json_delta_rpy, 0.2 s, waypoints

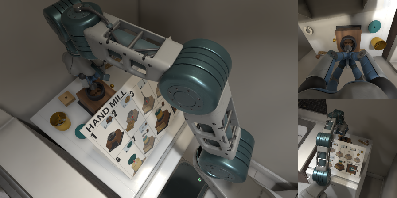R 693 -38 187, 16 -7 -98, 79 60 9, 3, tips 0 -10 158, 11 0 158, 0 12 158, -12 0 157. Base. Camera 335 161 696, 25 -42 -87, -82 -57 5

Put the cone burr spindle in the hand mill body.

{"arm": {"position": {"x": -0.9, "y": -0.7, "z": -5.2}, "rotation": {"roll": 0.7, "pitch": 2.0, "yaw": 0.0}, "grip": 0.00, "thumb": {"thumb_x": 0.0, "thumb_y": 5.1, "thumb_z": -2.0}, "index": {"index_x": -7.0, "index_y": 1.0, "index_z": -4.0}, "middle": {"middle_x": -1.0, "middle_y": -10.0, "middle_z": -5.0}, "ring": {"ring_x": 5.8, "ring_y": 0.0, "ring_z": -3.0}}}
